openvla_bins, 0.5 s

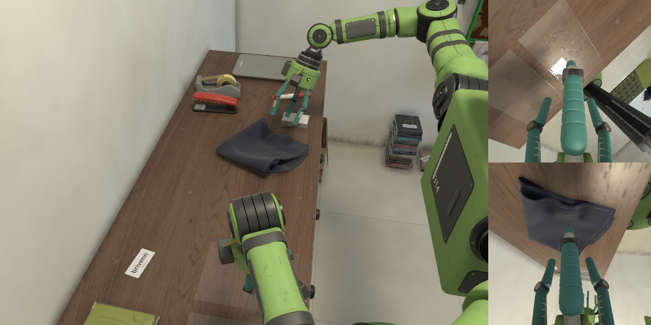R 117 -131 1178, -35 87 33, 91 23 35, 64. L 29 189 761, 6 50 87, 37 -82 44, 75. Camera 769, 1 -76 -65

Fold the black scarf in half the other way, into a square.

146 159 119 173 118 76 172 128 128 128 128 128 128 188
